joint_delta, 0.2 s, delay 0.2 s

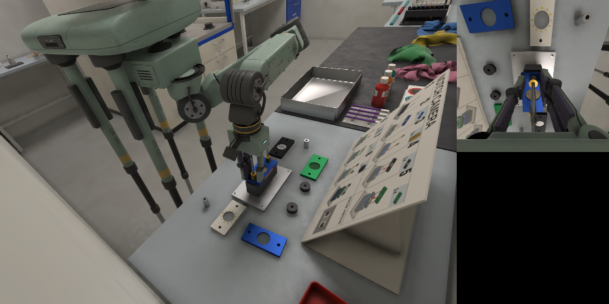R joints -44 110 71 132 63 91 6, 510 -153 86, 0 0 -100, -99 14 0, 27. Torso joints 612. Base. Camera 722 -529 532, -46 62 -64, 86 48 -16

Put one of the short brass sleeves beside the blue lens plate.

R500500499500500500500481 B500500500
